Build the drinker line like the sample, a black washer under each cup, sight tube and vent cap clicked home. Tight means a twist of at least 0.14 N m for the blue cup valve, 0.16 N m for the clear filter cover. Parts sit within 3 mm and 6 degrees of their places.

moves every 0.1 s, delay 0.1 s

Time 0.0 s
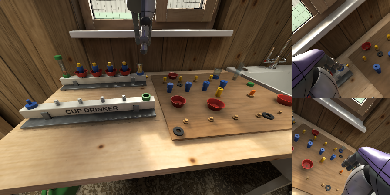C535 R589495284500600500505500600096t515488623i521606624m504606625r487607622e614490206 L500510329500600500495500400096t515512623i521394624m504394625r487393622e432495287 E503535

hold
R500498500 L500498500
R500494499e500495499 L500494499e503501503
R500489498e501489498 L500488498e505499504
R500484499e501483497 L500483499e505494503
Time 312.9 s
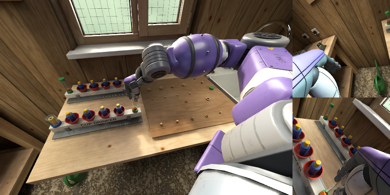C544 R485580333501600501429500570012t514533625i524559626m506561625r489543556e578528326 L381531223500600500569500428096t515512623i521394624m504394625r487393622e408524143 E456544

R496501492507486494500
R494501491507485493500
R494501490507485493500
R494502490507485492500
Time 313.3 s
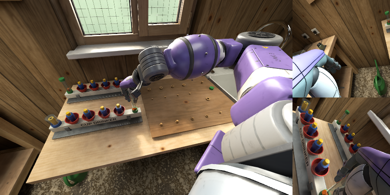C544 R484580330508599512416500554012t514533625i524559626m506561625r489543556e575528328 L381532223500600500569500428096t515512623i521394624m504394625r487393622e408524143 E456544

R494503490507485491500
R494503491507485491500
R495503492506487492500
R496503493505489493500
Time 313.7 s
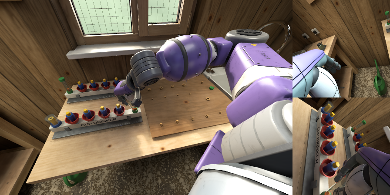C544 R482581327516595525406507535012t514533625i524559626m506561625r489543556e568527331 L381532223500600500569500428096t515512623i521394624m504394625r487393622e408524143 E456544

R497503494503491494500
R498502497502495496500
R499501499
hold
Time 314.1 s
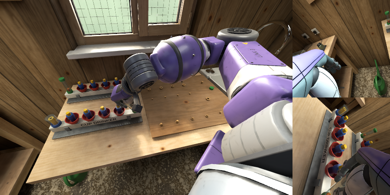C544 R481582325521592533404513523012t514533625i524559626m506561625r489543556e564526333 L381532223500600500569500428096t515512623i521394624m504394625r487393622e408524143 E456544

Rt502513496m500496499
hold
R501501501
R501503502
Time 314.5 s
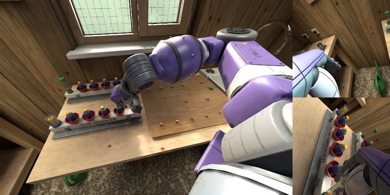C544 R481582325521592533404513523012t514533625i524559626m506561626r489543556e563526333 L381532223500600500569500428096t515512623i521394624m504394625r487393622e408524143 E456544

R501504502
R501503502
R502503502
R502503502
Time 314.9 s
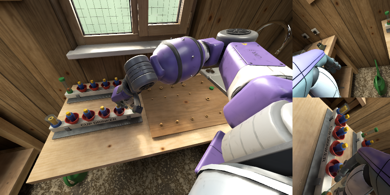C544 R481583325521592533404513523012t514533625i524559626m506561626r489543556e564527332 L381532223500600500569500428096t515512623i521394624m504394625r487393622e408524143 E456544

R502503502
R501502503
R502502504499500501500
R503501504497500502500
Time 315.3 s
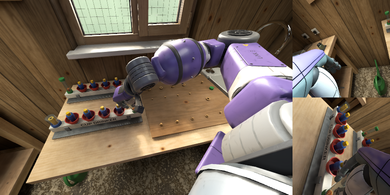C544 R482585326521592533404513523012t514533625i524559626m506561626r489543556e565528332 L381532223500600500569500428096t515512623i521394624m504394625r487393622e408524143 E456544

R504500505496500502500
R504500506496500502500
R503500506495500503500
R503499505495500504500
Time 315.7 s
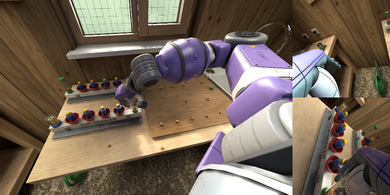C544 R483585328518594528403512522012t514533625i524559626m506561626r489543556e570528330 L381532223500600500569500428096t515512623i521394624m504394625r487393622e408524143 E456544

R503500505495500503500
R502501504497500502500
R501502501
R500502499
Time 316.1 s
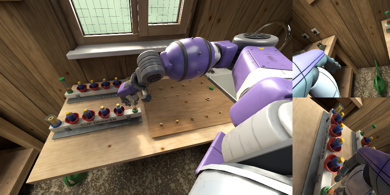C544 R484585330514597522403509521012t514533625i524559626m506561626r489543556e575529328 L381532223500600500569500428096t515512623i521394624m504394625r487393622e408524143 E456544

R499501498
R498500498
R499501499499500500500
R501501501497500501500
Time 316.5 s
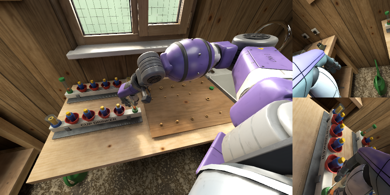C544 R484586330514597522403509521012t514533625i524559626m506561626r489543556e575529328 L381532223500600500569500428096t515512623i521394624m504394625r487393622e408524143 E456544

R502501503495500503500
R503501504493500505500
R504501506492500505500
R504502506492500505500
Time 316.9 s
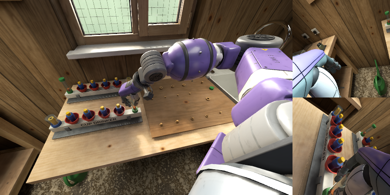C544 R484586330510598515402506521012t514533625i524559626m506561626r489543556e578529326 L381532223500600500569500428096t515512623i521394624m504394625r487393622e408524143 E456544

R503503506492500505500
R503503505493500505500
R503504504493500504500
R503505503495500503500
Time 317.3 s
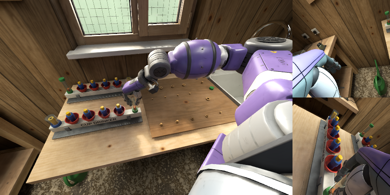C544 R485587332502600504402502520012t514533625i524559626m506561626r489543556e582530323 L381532223500600500569500428096t515512623i521394624m504394625r487393622e408524143 E456544

R501505502
R500504500
R500500500500500500500
hold
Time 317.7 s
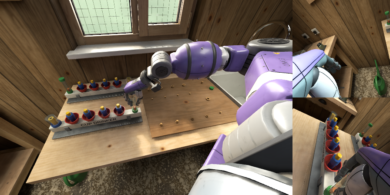C544 R486589333499600500402499520012t514533625i524559626m506561626r489543556e584530323 L381532223500600500569500428096t515512623i521394624m504394625r487393622e408524143 E456544

hold
hold
hold
hold
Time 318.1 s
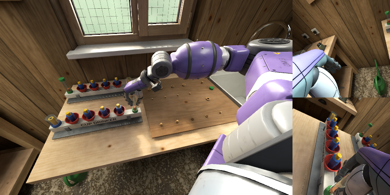C544 R486588333499600500402499520012t514533625i524559626m506561626r489543556e584530323 L381532223500600500569500428096t515512623i521394624m504394625r487393622e408524143 E456544

hold
R500500499t504521493i498486495m500492496r501500501
Rt506531487i497482492m499487494
R500501500t506531486i496482492
R500503500t506532486i495482492m499486493
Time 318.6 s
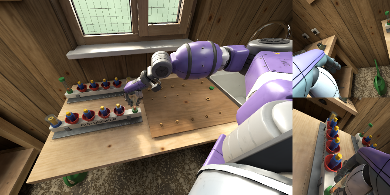C544 R486588333499600500402500520010t514534625i525558626m506561625r490543556e584530323 L381532223500600500569500428096t515512623i521394624m504394625r487393622e408524143 E456544

R500504500500500499500r500500499
R501505500t506530487
R501506500
R501507500
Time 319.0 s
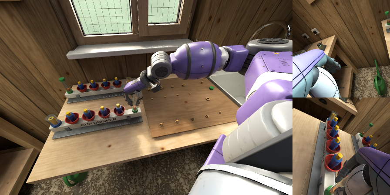C544 R486589333500600500402500520010t514534625i522558625m505560625r490543556e583530323 L381532223500600500569500428096t515512623i521394624m504394625r487393622e408524143 E456544

R501509500
R501510500
R502511500
R502511500t505533485i499483494m501486494
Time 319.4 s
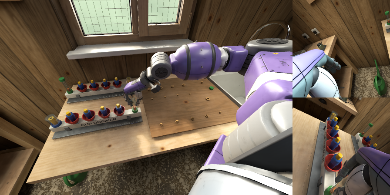C544 R485589333499600500402499520010t514534625i522558625m505560624r490543556e583531323 L381532223500600500569500428096t515512623i521394624m504394625r487393622e408524143 E456544

R500500501500500500500
R501500500
hold
hold
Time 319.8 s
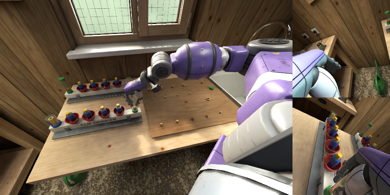C544 R486589333499600501402499520009t515535625i526557626m506560625r490543556e584531322 L381532223500600500569500428096t515512623i521394624m504394625r487393622e408524143 E456544

R499502499499500499500
hold
R500502498
R501501498
